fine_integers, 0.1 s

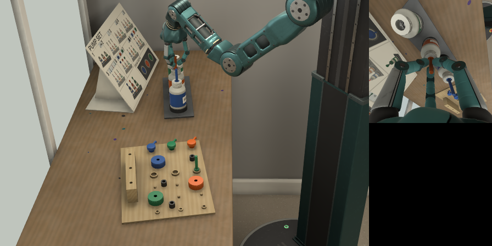R 244 -512 157, 0 0 -100, 9 100 0, 10, tips 0 -13 151, 12 7 151, -11 7 151. Base. Camera 1085 1072 1094, -40 -73 -56, -86 51 -5
24424,-51202,15660,1433,31377,2,967,0,-1261,15141,1177,680,15115,-1143,660,15060,0,0,0

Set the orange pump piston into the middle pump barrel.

24434,-51201,15686,1434,31373,-15,1990,0,-1799,15246,1606,938,15230,-1543,960,15260,7,1,-3
